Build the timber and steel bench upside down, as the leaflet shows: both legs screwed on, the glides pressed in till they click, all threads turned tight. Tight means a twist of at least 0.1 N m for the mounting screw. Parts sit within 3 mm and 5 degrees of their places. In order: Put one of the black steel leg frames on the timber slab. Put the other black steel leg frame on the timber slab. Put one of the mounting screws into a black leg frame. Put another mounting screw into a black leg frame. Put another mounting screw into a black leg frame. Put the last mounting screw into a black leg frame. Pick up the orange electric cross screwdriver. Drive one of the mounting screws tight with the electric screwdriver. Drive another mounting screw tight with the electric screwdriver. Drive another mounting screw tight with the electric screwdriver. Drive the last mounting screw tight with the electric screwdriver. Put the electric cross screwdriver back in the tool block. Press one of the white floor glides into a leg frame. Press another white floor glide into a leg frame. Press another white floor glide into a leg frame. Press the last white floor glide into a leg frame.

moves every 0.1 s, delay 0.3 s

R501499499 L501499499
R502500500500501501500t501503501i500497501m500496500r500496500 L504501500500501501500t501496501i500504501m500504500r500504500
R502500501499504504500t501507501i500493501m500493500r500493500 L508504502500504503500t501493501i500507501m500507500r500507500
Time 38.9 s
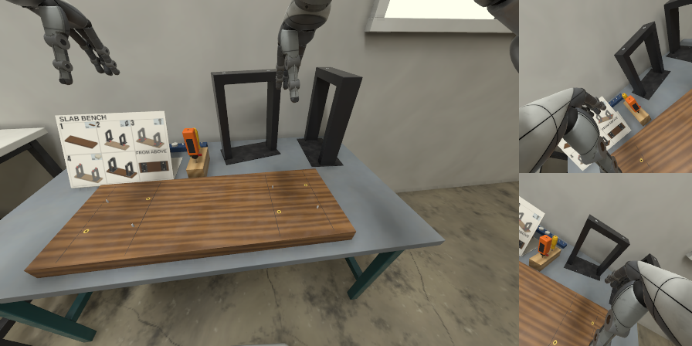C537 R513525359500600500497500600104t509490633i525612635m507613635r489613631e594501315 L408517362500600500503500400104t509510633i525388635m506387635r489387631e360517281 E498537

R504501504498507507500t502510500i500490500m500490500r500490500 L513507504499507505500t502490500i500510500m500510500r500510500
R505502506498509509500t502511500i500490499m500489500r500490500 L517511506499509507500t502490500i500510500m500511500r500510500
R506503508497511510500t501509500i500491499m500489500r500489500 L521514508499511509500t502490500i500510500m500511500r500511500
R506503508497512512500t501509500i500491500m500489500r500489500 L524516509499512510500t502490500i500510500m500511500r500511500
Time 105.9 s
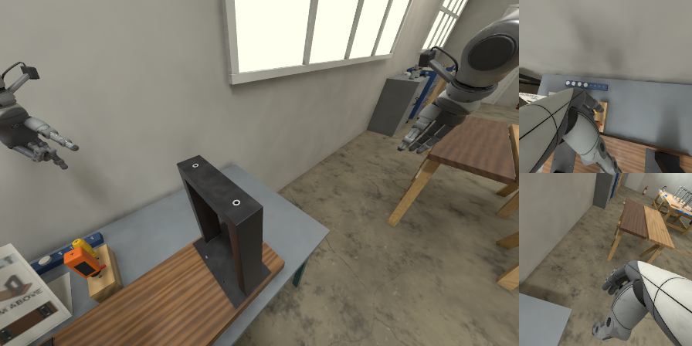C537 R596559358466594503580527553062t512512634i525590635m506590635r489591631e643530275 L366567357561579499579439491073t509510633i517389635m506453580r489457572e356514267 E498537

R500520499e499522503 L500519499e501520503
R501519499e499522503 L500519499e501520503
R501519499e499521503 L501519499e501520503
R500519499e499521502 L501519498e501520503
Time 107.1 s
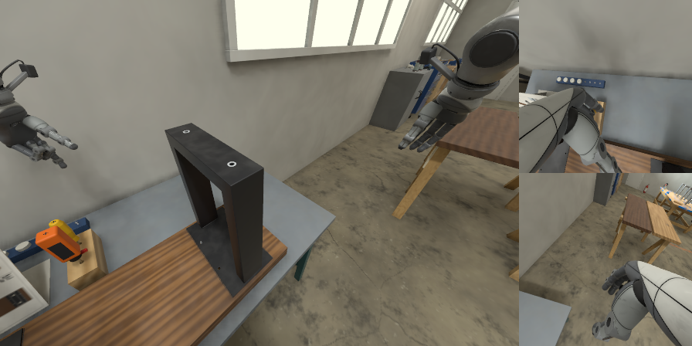C537 R597558358466594503580527553062t512512634i525590635m506590635r489591631e643530276 L366566357561579499579439491073t509510633i517389635m506453580r489457572e356514267 E498537

L500500499
R500500499 L499501499t500497501i499501501
R500500497 L496505501500501502500t501493501i499505501
R499500494500499499500 L491512504500501504500t502490501i500508501
R499499491500498497500 L484521507499502507500t502490500i500510500
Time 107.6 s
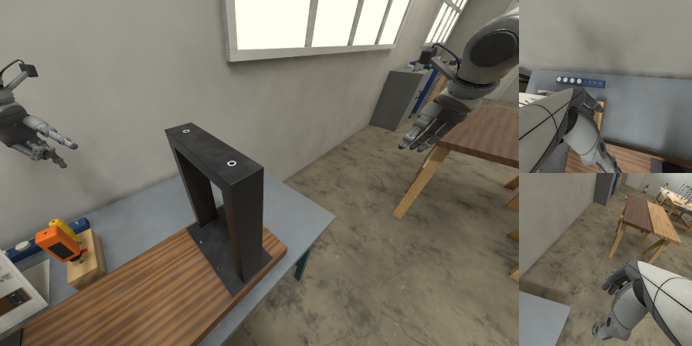C537 R597558358466594503580527553062t512512634i525590635m506590635r489591631e643530276 L366566357561579499579439491073t509510633i517389635m506453580r489457572e356514267 E498537

R498499489501497497500 L478528509499503510500t501491500i500510500
R498498486501496496500 L474534509499504512500t502491498i500510497
R498497484500495495500 L472538508499504513500t502490495i500510494
R496495484500494494500 L470541505499505514500t502490492i500510491
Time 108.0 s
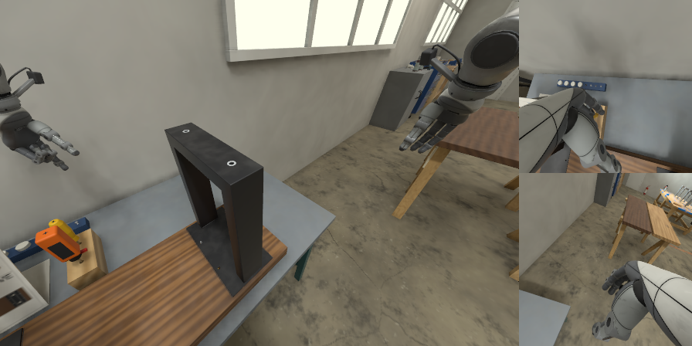C537 R596558355468595503580525555062t512512634i525590635m506590635r489591631e643529274 L360573359555584496583445489056t511498634i516400636m506453580r489457572e356515271 E498537

R496494484500493494500 L469541504499505514500t502491490i500509491
R495494484501493494500 L469541503499505514500t502491493i500509494
R495494484501493494500 L470542502500505514500t502491496i501510497
R495494484500492494500 L470542500500506514500t501493499i501510500
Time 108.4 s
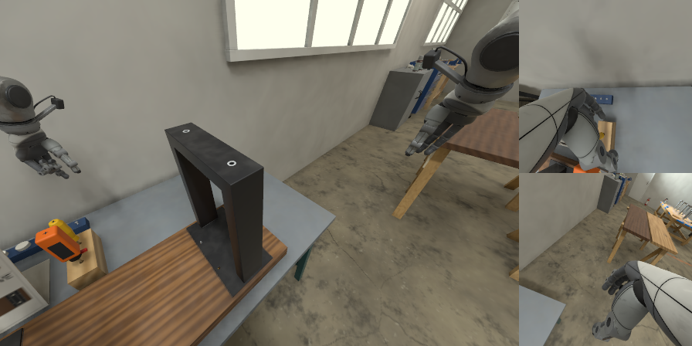C537 R595557349476597501577518561062t512512634i525590635m506590635r489591631e644528270 L347590362538592491591461484035t513485628i516414628m506453580r489457572e357519277 E498537

R495494485500492494500 L470542500499506514500t501495500i501505500
R495495485500493494500 L470542500499506513500t501497500i501505500
R495496486500493494500 L471543499499506513500t501497500e500524514
R496496486500493494500 L471543499500506513500t501496500i500503500e500526513
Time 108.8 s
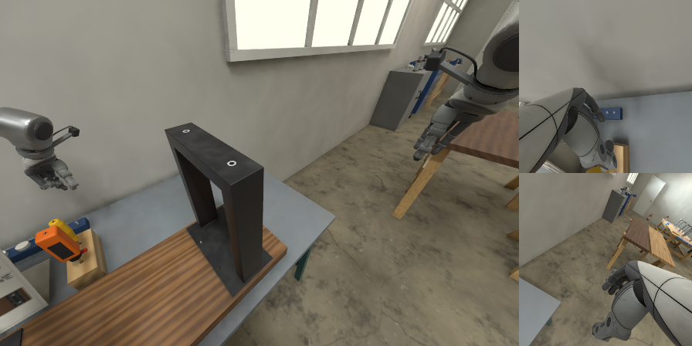C537 R593554343485599500571511570062t512512634i525590635m506590635r489591631e644526268 L333608364519597487595478477020t515476622i517426624m506453580r489457572e358525283 E498537

R496497486500494494500 L471543499500506512500t501495500
R496498488500495495500 L475538500500506511500t500496499i500504499m500500499r500500499
R497499491500496497500 L479533500500506510500t500499500i500501500m501500500r500500499
R498499493500497498500 L485524500500504507500t500499500m500500501r499500500
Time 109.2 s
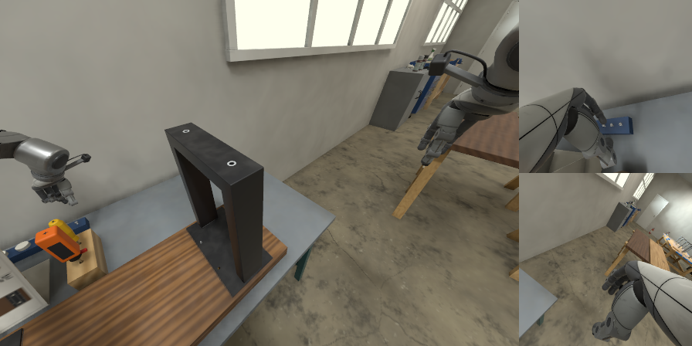C537 R591553337494600500564504577062t512512634i525590635m506590635r489591631e644525266 L320627364500599484595495469014t516471622i518429624m506453580r489457572e358536288 E498537

R499500494500498498500 L490516499501502505500m500500501r500500501
L495507499501501503500
L499502499
R501499499
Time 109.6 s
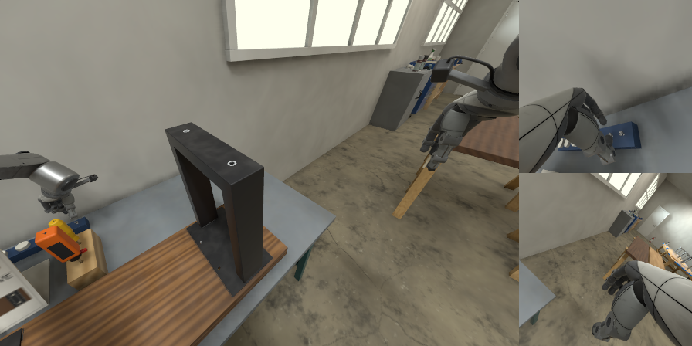C537 R590553334500600500560500580062t512512634i525590635m506590635r489591631e644524265 L311640364488598483592505462011t516469622i518430624m507453580r489457571e360543293 E498537

hold
hold
L501503499
L501509499
L501515500
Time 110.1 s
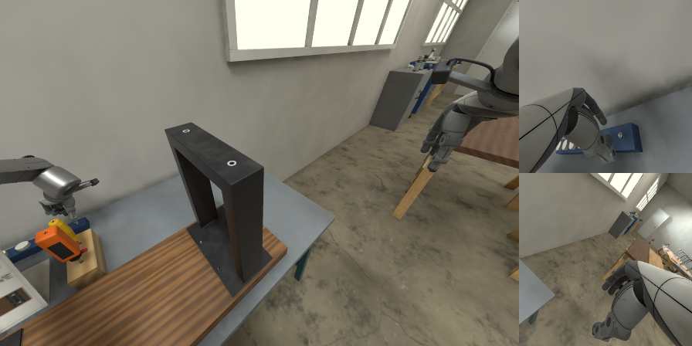C537 R590553333500600500560500580062t512512634i525590635m506590635r489591631e644524265 L310642364486598483592507462010t517468622i518430624m507453580r489457572e360543293 E498537

L501519500
L502517499
L501512498
L500507499
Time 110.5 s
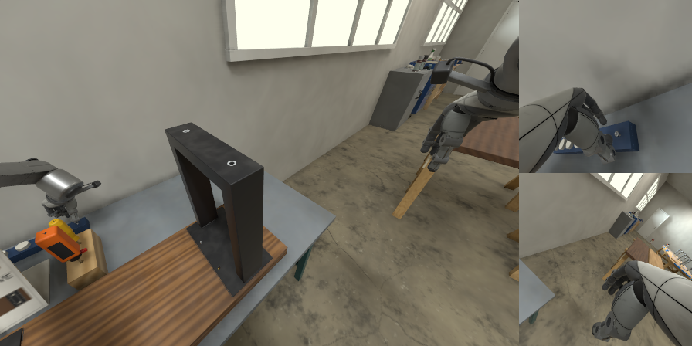C537 R590553333500600500560500580062t512512634i525590635m506590635r489591631e644524265 L310647364486598483592506462010t517468622i518430624m507453580r489457572e361547295 E498537

L500505499
hold
hold
Lt500499500i500502500
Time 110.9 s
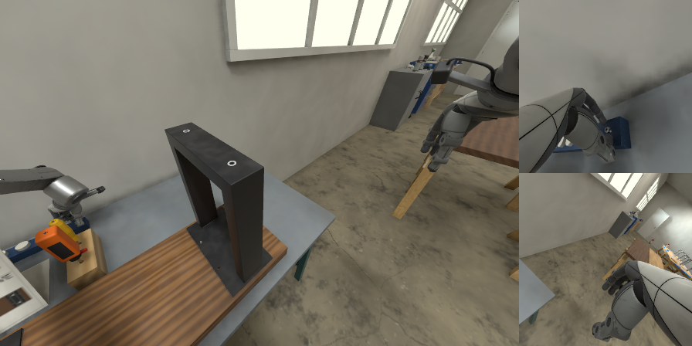C537 R590553333500600500560500580062t512512634i525590635m506590635r489591631e644524265 L310652364486598483592507462010t517468622i518430624m507453580r489457572e361551297 E498537

Lt501495500i501505500
Li501506500
Lt501495500i501506499
Lt501495500i500506500
Lt501495500i500505500
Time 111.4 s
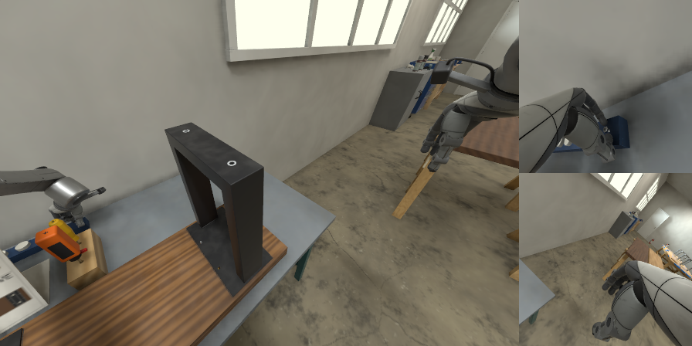C537 R590553333500600500560500580062t512512634i525590635m506590635r489591631e644524265 L310652364486598483592507462006t517466622i519433624m507453580r489457572e361551297 E498537

Lt500499500i500501500
Lt500498499i501503498m500500499r500500499
Lt500496498i501505497m500500496r500500497
L501498499
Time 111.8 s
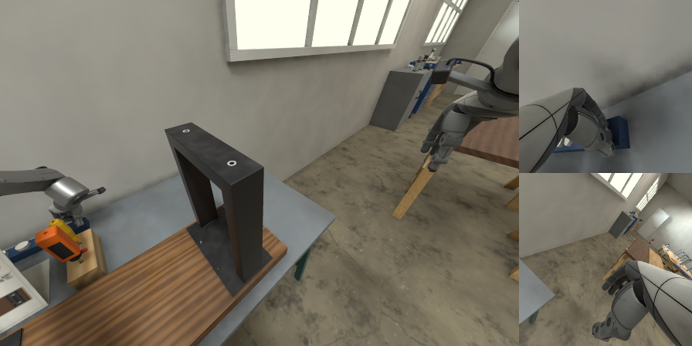C537 R590553333500600500560500580062t512512634i525590635m506590635r489591631e644524265 L310652364486598484592507462000t518461623i519438625m507453580r489457572e361551297 E498537

L501497499t500495499i500505498m500500496r500500497
L501495499t500495499m500500497r500500497
L501494499m500500497r500500497
L500493499t500495498m500500497r500500497
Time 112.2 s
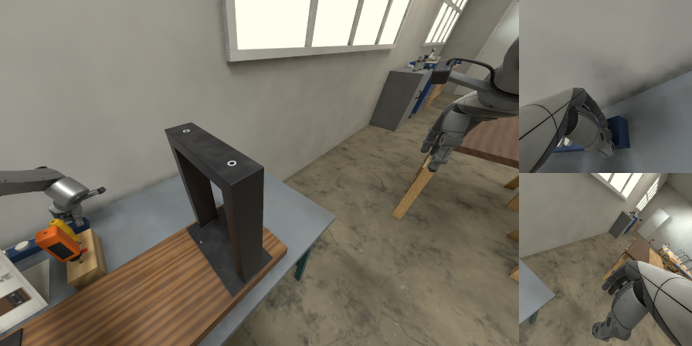C537 R590553333500600500560500580062t512512634i525590635m506590635r489591631e644524265 L311652364486598484592507462000t518461622i519439624m507453576r489457569e361550296 E498537

L500491499
L501487499t500495498m500500497r500499497
L501485499
L501486499
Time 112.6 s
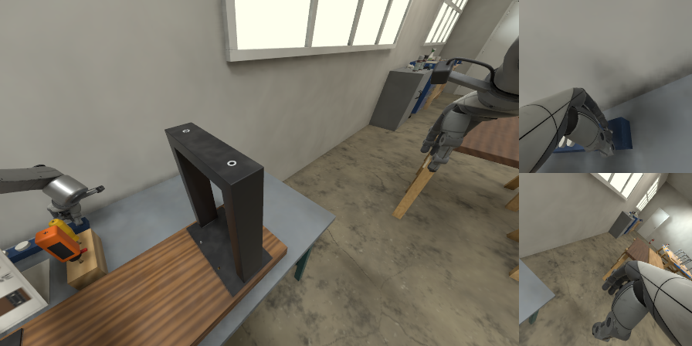C537 R590553333500600500560500580062t512512634i525590635m506590635r489591631e644524265 L310650364486598484592507462000t518461622i519439624m507453573r489457565e361549296 E498537

L501489499t500495499i501505498m500499499r500499499
L500493500
L500496500
hold
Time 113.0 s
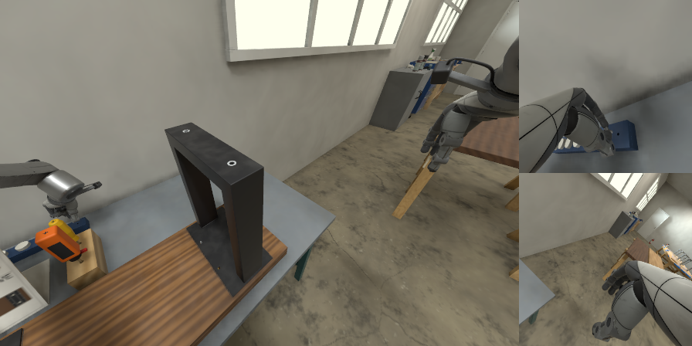C537 R590553333500600500560500580062t512512634i525590635m506590635r489591631e644524265 L311644364486598484592507462000t518461622i519439624m507453570r489455563e360545294 E498537

L501499499
L502499498
L508496498500498500500
L517492497500494500500
L528489496500490500500
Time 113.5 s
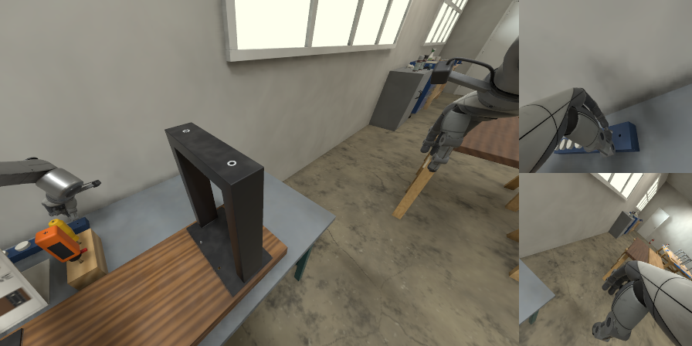C537 R590553333500600500560500580062t512512634i525590635m506590635r489591631e644524265 L311644364486598484592507462000t518461623i519439624m507452570r489455562e360545294 E498537

L535487496500486500500e506492506
L540486495499483500500
L542487494499481500500
L542488494499481500500
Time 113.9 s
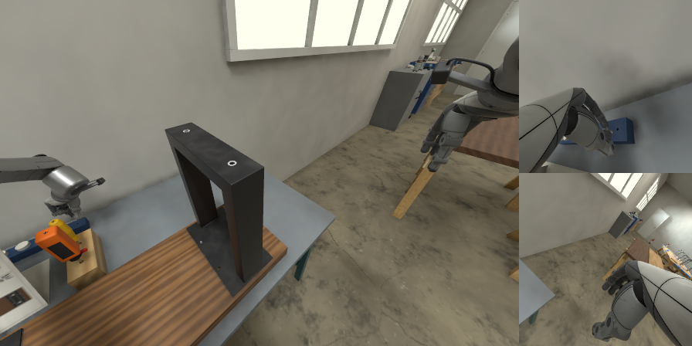C537 R590553333500600500560500580062t512512634i525590635m506590635r489591631e644524265 L319641363488598483596507472000t518461623i519439624m507452570r489455562e361540295 E498537

L540491493499481500500
L539493493499480499500
L537494493499480499500
L535495492499480499500
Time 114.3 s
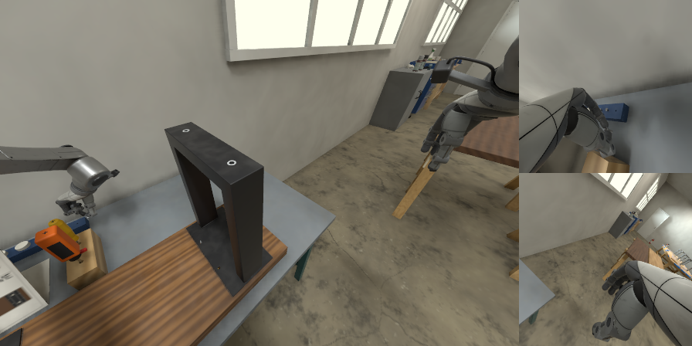C537 R590552333500600500560500580062t512512634i525590635m506590635r489591631e644524265 L336636360493598480600507498000t518461623i519439624m507452570r489455562e365537299 E498537

L534497492499481499500t500495498
L534498492499481499500
L534498492499480500500
L532498491499480500500
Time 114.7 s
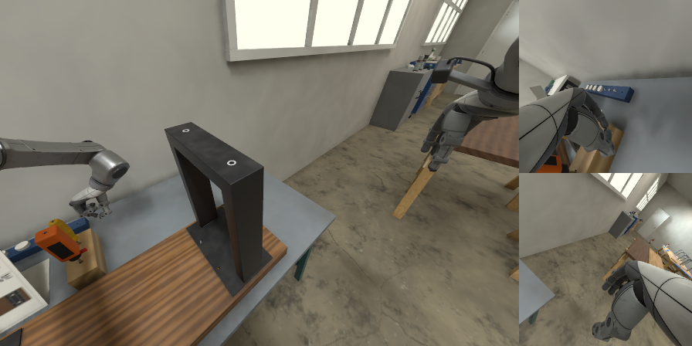C537 R590552333500600500560500580062t512512634i525590635m506590635r489591631e644524265 L352634357499598479596507527000t518461623i519439624m507452570r489455562e369537303 E498537

L532499491499480499500
L531500490500481499500e508505510
L531501490500481499500t500495499e509501509
L531501490499480499500t500495499
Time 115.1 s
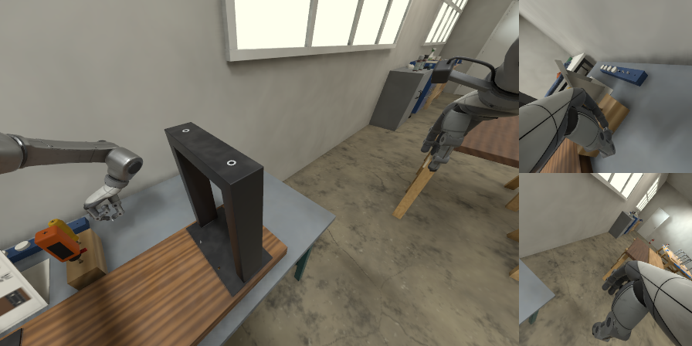C537 R590552333500600500560500580062t512512634i525590635m506590635r489591631e644524265 L366633354505598479585507553000t518461622i519439624m507452570r489455562e372539307 E498537

L530501490499480499500t500495498
L530501490500480499500t500495498
L530502490500480499500t500495498
L531502489500481499500t500495498
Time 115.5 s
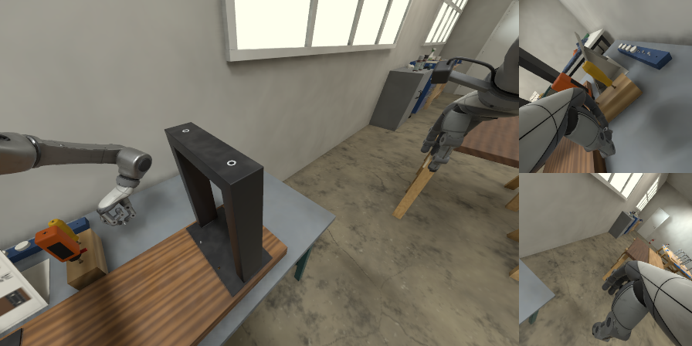C537 R590553333500600500560500580062t512512634i525590635m506590635r489591631e644524265 L379634350510598481566507575000t518461623i519439624m507452570r489455562e374540309 E498537

L530502489500481499500t500495498
L530502489500480499500t500495498
L530502488499480499500t500496499
L530502488499480499500t500496499
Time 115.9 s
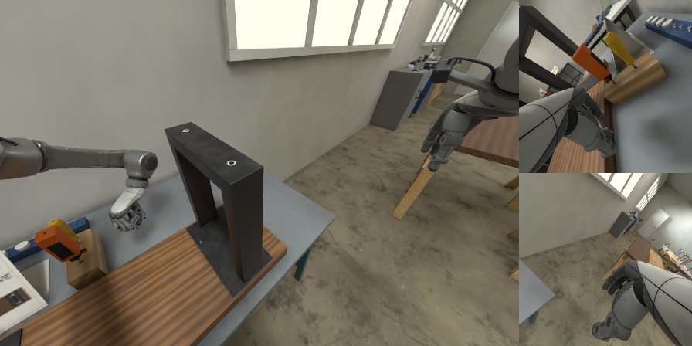C537 R590552333500600500560500580062t512512634i525590635m506590635r489591631e644524265 L392635346515598486543507590000t518461622i519439624m507452570r489455562e373543309 E498537

L531502488500480498500t499496499
L531502488500480498500t500495498
L530502487500480499500t500495498
L531502488500481499500t500495498
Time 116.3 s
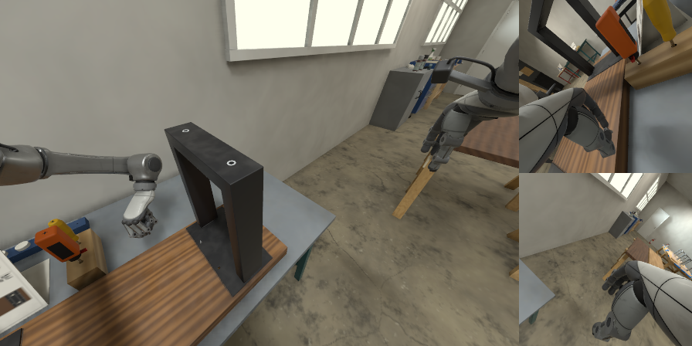C537 R590552333500600500560500580062t512512634i525590635m506590635r489591631e644524265 L405636342518598490516507599000t518461622i519439624m507452570r489455562e371545307 E498537

L531502487500481499500t499495499
L531502487500480499500t499496499
L532502487501480499500t499495498
L533501486501480499500t499495498
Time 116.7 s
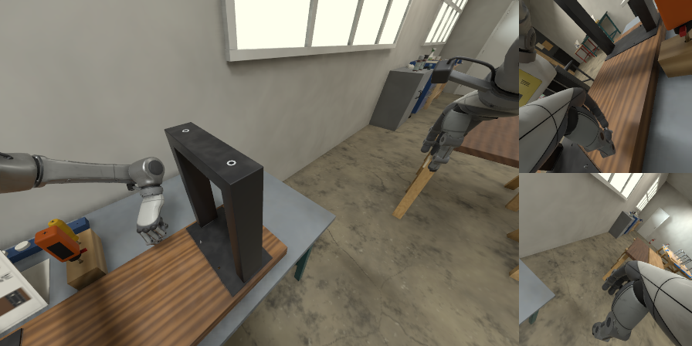C537 R590552333500600500560500580062t512512634i525590635m506590635r489591631e644524265 L418637337520598496488507599000t518461622i519439624m507452570r489455562e368546305 E498537

L533501486500480498500t499495498
L533501486500480498500t499495498
L534501485500480499500t499495498
L534500485500480499500t499495499e497499497
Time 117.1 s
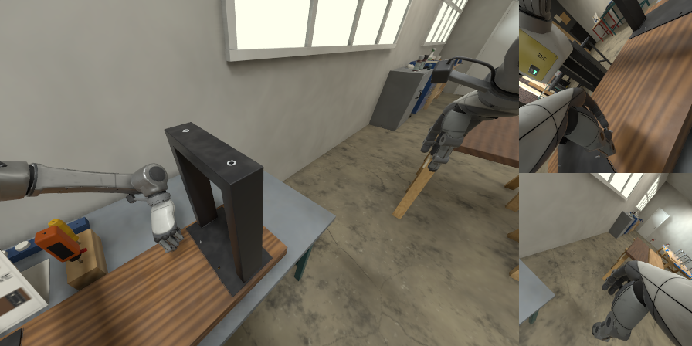C537 R590552333500600500560500580062t512512634i525590635m506590635r489591631e644524265 L432638332520598502460506591000t518461622i519439624m507452570r489455562e366547302 E498537

L535500485501480498500t499495499
L536500484501481498500t499495499
L535500484500481499500t499495498
L532499486500482499500t499495498
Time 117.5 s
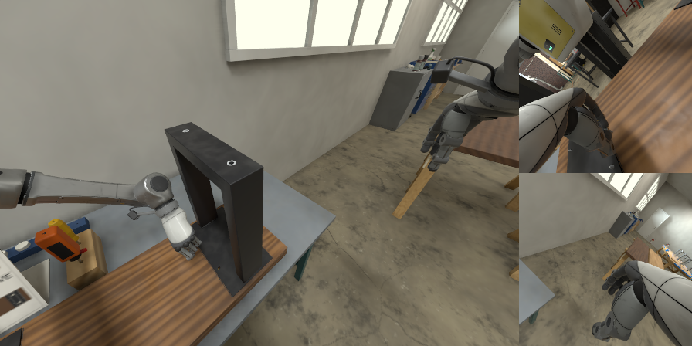C537 R590553333500600500560500580062t512512634i525590635m506590635r489591631e644524265 L446639326519598508435506576000t518461622i519439624m507452570r489455562e365547301 E498537

L528499488501485499500t499495498
L521499490501489499500t499495498
L514499493500493499500t499495498
L507499496500496498500t499495498
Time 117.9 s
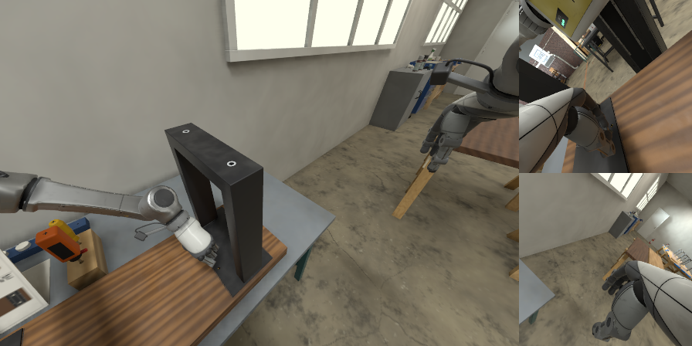C537 R590553333500600500560500580062t512512634i525590635m506590635r489591631e644524265 L460639320516598513418506557000t518461622i519439624m507452570r489455562e367547304 E498537

Lt499495498
L500499499t499495499
Lt499496499
Lt499495498
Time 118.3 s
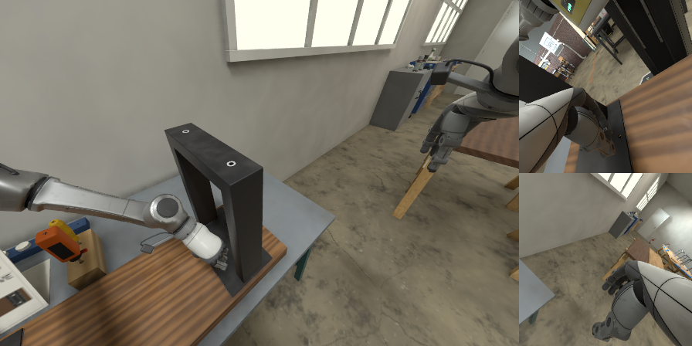C537 R590553333500600500560500580062t512512634i525590635m506590635r489591631e644524265 L466639318516598514413507549000t518461622i519439624m507452570r489455562e368547305 E498537

L499502500t499495498
L498505500t499495498
L497507500t499495498
L497508500t499495498
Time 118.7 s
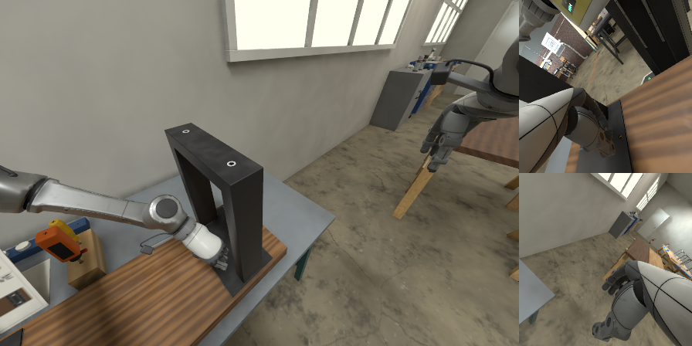C537 R590553333500600500560500580062t512512634i525590635m506590635r489591631e644524265 L466639318517598515413508549000t518461622i519439624m507452570r489455562e368547305 E498537

L498508500t499495499
L499507500501500501500t499496499
L501505499t499496499
L502504500t499495498
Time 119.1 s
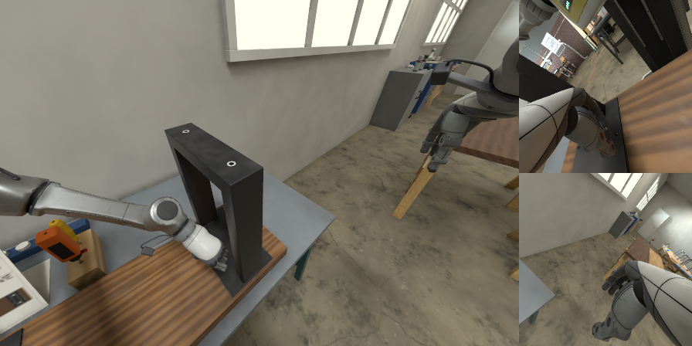C537 R590553333500600500560500580062t512512634i525590635m506590635r489591631e644524265 L465643319517598514413508549000t518461622i519439624m507452570r489455562e367550305 E498537

L502504500t499495498
L501503500t499495498
L500503500t499495498
L500503500t499495498
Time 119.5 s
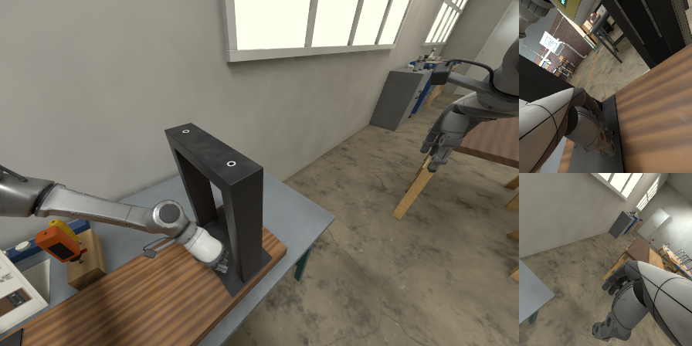C537 R590553333500600500560500580062t512512634i525590635m506590635r489591631e644524265 L465645319516598515413506549000t518461622i519439624m507452570r489455562e369551306 E498537

L500502499t499495499
L499502499t499495499
L499502499t499495499
Lt499495498
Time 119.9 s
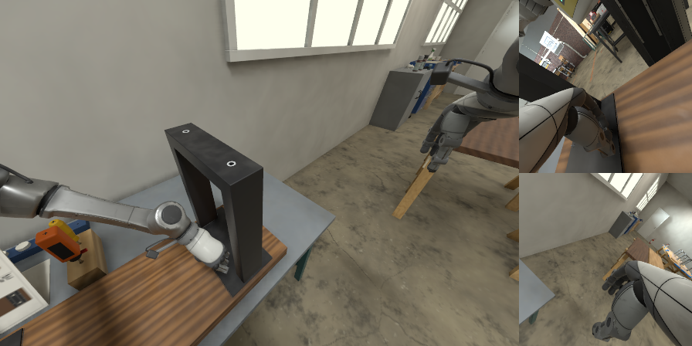C537 R590553333500600500560500580062t512512634i525590635m506590635r489591631e644524265 L466647319516598515413507549000t518461622i519439624m507452570r489455562e369552306 E498537

L500500499t499495498
Lt499495498
Lt499495498
Lt499495498
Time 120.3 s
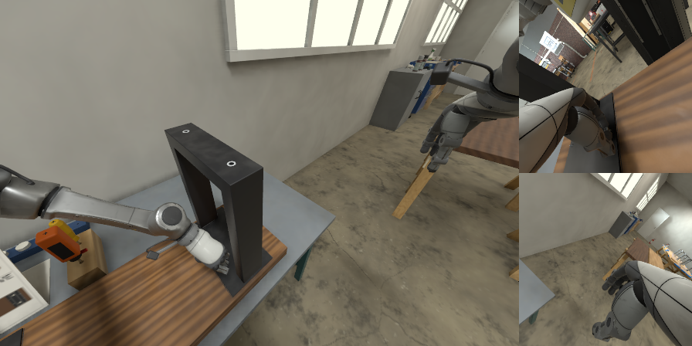C537 R590553333500600500560500580062t512512634i525590635m506590635r489591631e644524265 L466648319516598515413506549000t518461622i519439624m507452570r489455562e369553306 E498537

Lt499496499i501504498
Lt499499499i500502499
Lt500501500i500499500
hold
Lt500501500i500499500
Li500499500
Lt500503500i500497500
Lt499506500i499494500m500501503r500501502
Li499494500m500501506r500501505
Lm500500507r500501506
Lt500501500m500500506r500501506
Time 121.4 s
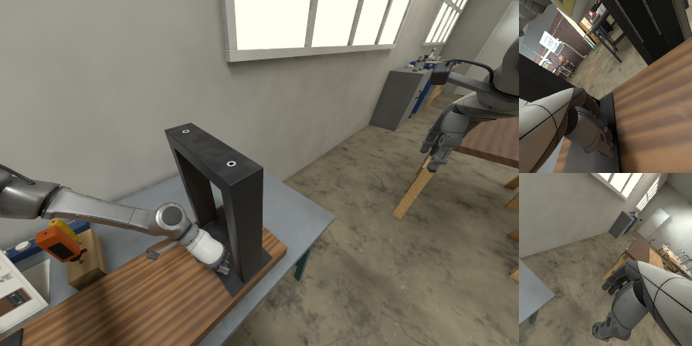C537 R590553333500600500560500580062t512512634i525590635m506590635r489591631e644524265 L466648319516598515413506549006t517465622i519434624m507452570r489455563e369553306 E498537

Lm500500504
Lr500500503
Lm500500502
Lr500500501
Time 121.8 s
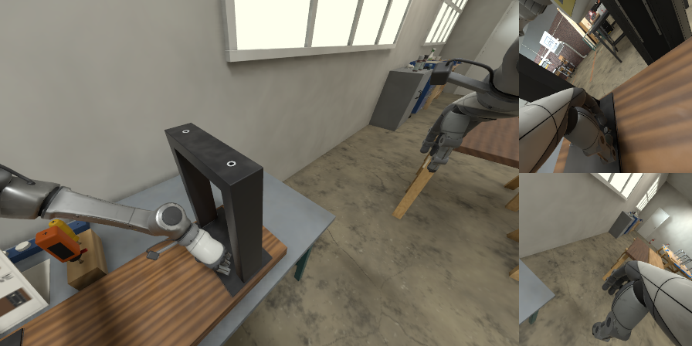C537 R590553333500600500560500580062t512512634i525590635m506590635r489591631e644524265 L466648319516598515413506549010t517468622i518430624m507453579r489457570e369553306 E498537

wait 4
L499500500
hold
hold
hold
L499494499
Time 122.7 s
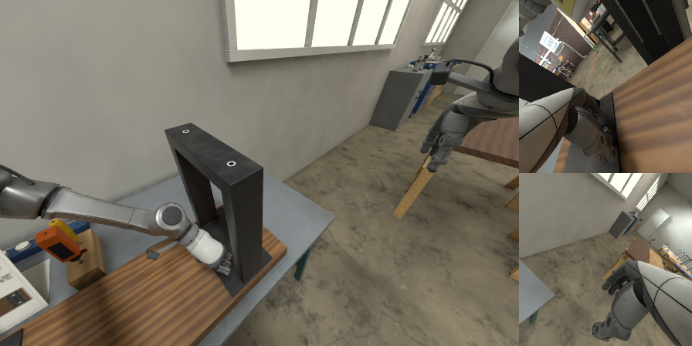C537 R590553333500600500560500580062t512512634i525590635m506590635r489591631e644524265 L465648319516598515413506549010t517468622i518430624m507453580r489456571e369553306 E498537

L498487499
L495479499500502500500
L490476500500505499500
L479480503499509499500
L468486506499513500500
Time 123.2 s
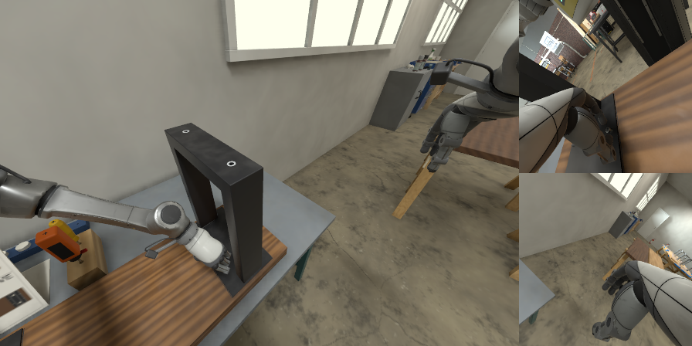C537 R590553333500600500560500580062t512512634i525590635m506590635r489591631e644524265 L465644319516598515413506549010t517468622i518430624m507453580r489456571e368549305 E498537

L462490509500517500500
L460492512500519500500
L460494514500519501500
L462496516500520501500e505495505
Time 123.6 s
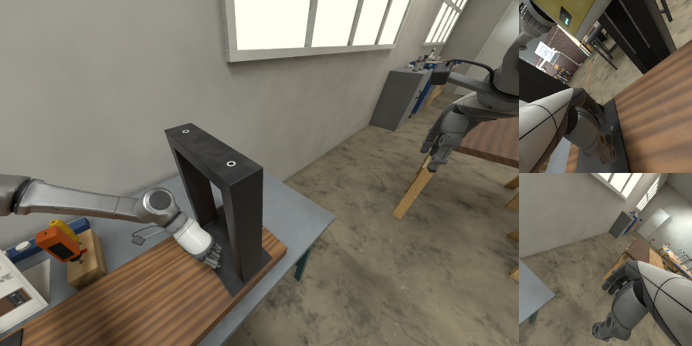C537 R590553333500600500560500580062t512512634i525590635m506590635r489591631e644524265 L455636321519597512422507562010t517468622i518430624m507453580r489456571e362546298 E498537

L463497518499520501500e507497509
L465497519499519501500e508500511
L465497519500520501500
L466498518500520501500
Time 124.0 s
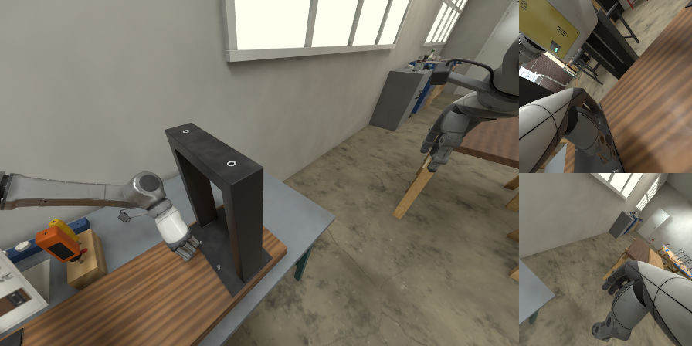C537 R590552333500600500560500580062t512512634i525590635m506590635r489591631e644524265 L438634327522597507443507582010t517468622i518430624m507453580r489456571e362544297 E498537

L467499519500520502500
L467500519501520502500
L468500519501520501500
L468501518500520501500
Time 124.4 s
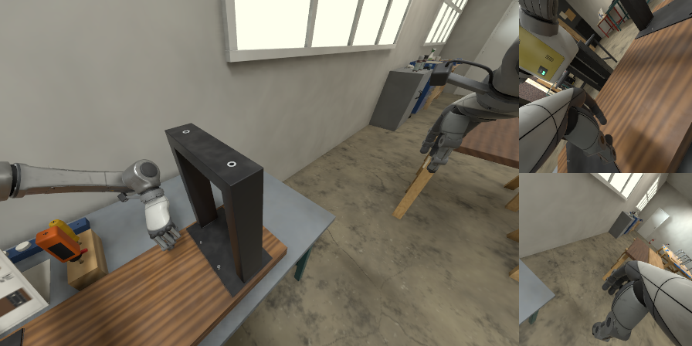C537 R590553333500600500560500580062t512512634i525590635m506590635r489591631e644524265 L424633335524597500468508594010t517468622i518430624m507453580r489456571e365546301 E498537

L467501518500519502500
L468501517500519502500
L468501517501520501500
L468502516501520501500e515500515
